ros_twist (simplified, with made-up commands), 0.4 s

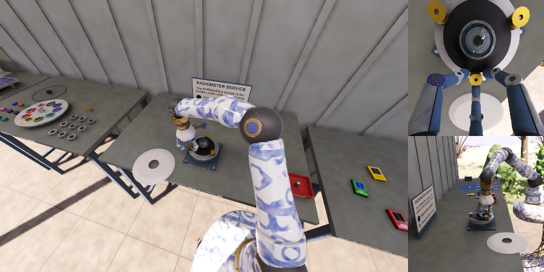R 432 369 87, 6 -12 -99, -100 -6 -5, 31, tips 0 -23 146, 20 12 147, -20 12 146. Base. Head 17 48. Camera 16 174 673, 64 19 -74, 29 -96 0

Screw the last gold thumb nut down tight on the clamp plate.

twist: {linear: {x: 0.001, y: 0.000, z: 0.000}, angular: {x: 0.06, y: -0.12, z: -0.95}}
gripper: {position: 0.006}
thumb: {thumb_x: 0.000, thumb_y: 0.012, thumb_z: 0.001}
index: {index_x: -0.015, index_y: -0.009, index_z: 0.000}
middle: {middle_x: 0.010, middle_y: -0.007, middle_z: 0.001}
cmd_vel: {linear: {x: 0.000, y: 0.000}, angular: {z: 0.000}}
head: {pan: 0.00, tilt: 0.00}
